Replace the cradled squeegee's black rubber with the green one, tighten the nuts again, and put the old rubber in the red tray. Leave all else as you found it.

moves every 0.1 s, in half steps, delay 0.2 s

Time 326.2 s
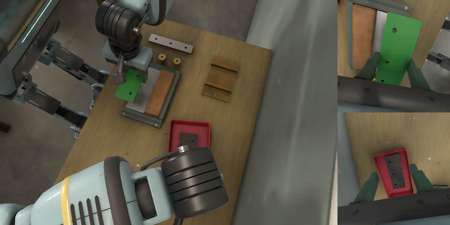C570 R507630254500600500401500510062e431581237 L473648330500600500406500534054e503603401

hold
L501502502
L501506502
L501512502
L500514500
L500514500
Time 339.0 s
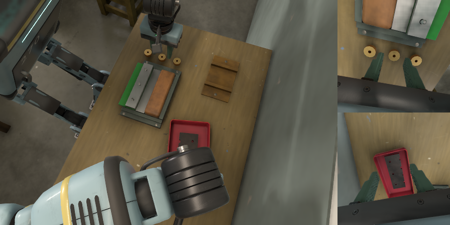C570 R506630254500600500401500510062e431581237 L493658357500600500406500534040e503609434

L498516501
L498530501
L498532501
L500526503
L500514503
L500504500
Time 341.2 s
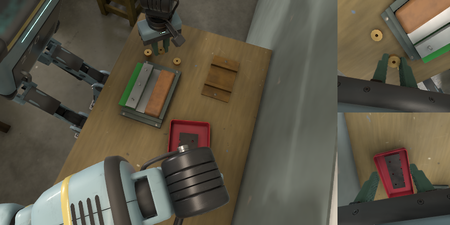C570 R506630254500600500401500510062e431581237 L491650355500600500417500445022e504606431

L475474456501398502500e504450453
L473482453501396502500e500446449
L472490448500396500500e498452446
L472496448500396500500e497468448
L474498452500392500500
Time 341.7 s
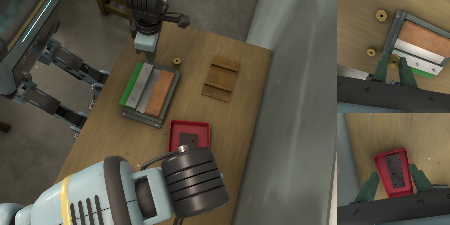C570 R506630254500600500401500510062e431581237 L484644343500600501499501400022e504593417

L476498458500392500500
L478500463500394500500
L482502471500422500500
L486504476
L492508483500494500500
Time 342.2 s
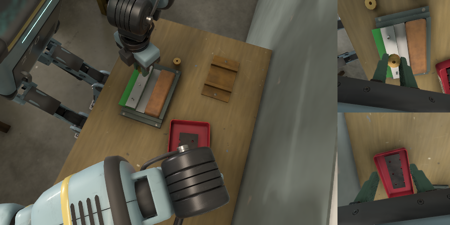C570 R506630254500600500401500510062e431581237 L478644332500600500579500438022e503589405

L495510491
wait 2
L500500500
hold
L500502500
L496508498
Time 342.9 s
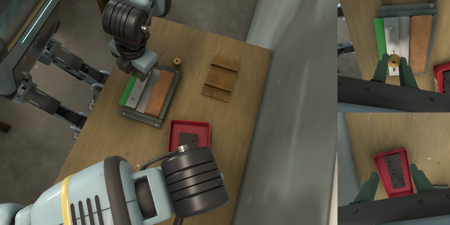C570 R507630254500600500401500510062e431581237 L477645329500600500580500441022e502590402

L495516497
L496526498e500506497
L499530498
L500526500
L500520500
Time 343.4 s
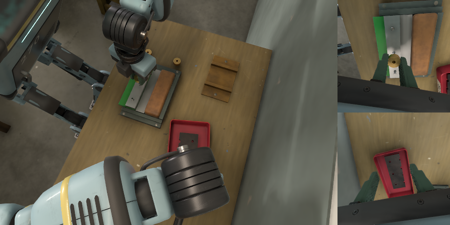C570 R507630254500600500401500510062e431581237 L476650329500600500580500441022e502592401

L500512500
L500510500
L500510500
L500508500
hold
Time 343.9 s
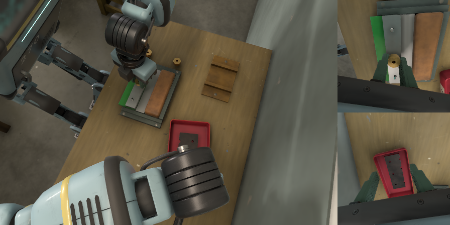C570 R506630254500600500401500510062e431581237 L476654329500600500580501441022e503594401

hold
L500504500
L500510500500508500500
L500508500499546498500
L498504501498590501500
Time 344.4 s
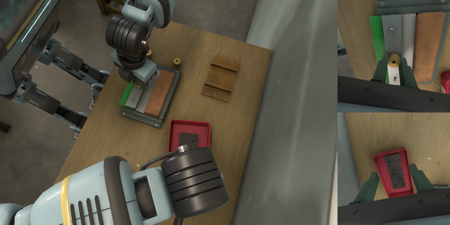C570 R506630254500600500401500510062e431581237 L476655329500600500579500439022e503595401

L498504501498610501500e500504500
L498504501498614501500
L500504500498616501500
L500504500498616501500
L500504500498616501500e500504500
